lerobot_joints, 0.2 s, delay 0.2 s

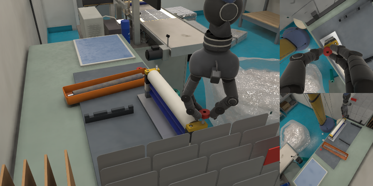R joints 104 53 -123 121 -67 -4 -161, 615 -325 1047, 0 0 -100, 72 -69 0, 17, tips 0 -20 176, 15 20 178, -15 20 177. Torso joints 903. Base. Camera 1008 55 1442, -39 -74 -54, -88 47 -2
{"j1.pos": 103.8, "j2.pos": 53.4, "j3.pos": -122.6, "j4.pos": 121.5, "j5.pos": -67.4, "j6.pos": -4.4, "j7.pos": -161.4, "grip.pos": 11, "thumb_x.pos": 0.0, "thumb_y.pos": -19.9, "thumb_z.pos": 175.7, "index_x.pos": 15.2, "index_y.pos": 19.9, "index_z.pos": 177.6, "middle_x.pos": -15.2, "middle_y.pos": 19.6, "middle_z.pos": 177.2, "t1.pos": 902.7, "forward.pos": 0.0, "left.pos": 0.0, "turn_left.pos": 0.0}

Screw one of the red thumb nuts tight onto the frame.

{"j1.pos": 102.8, "j2.pos": 53.3, "j3.pos": -122.8, "j4.pos": 121.0, "j5.pos": -66.8, "j6.pos": -5.2, "j7.pos": -161.8, "grip.pos": 2, "thumb_x.pos": 0.0, "thumb_y.pos": -11.3, "thumb_z.pos": 172.5, "index_x.pos": 15.2, "index_y.pos": 14.0, "index_z.pos": 175.6, "middle_x.pos": -15.2, "middle_y.pos": 11.1, "middle_z.pos": 174.5, "t1.pos": 902.6, "forward.pos": 0.0, "left.pos": 0.0, "turn_left.pos": 0.0}
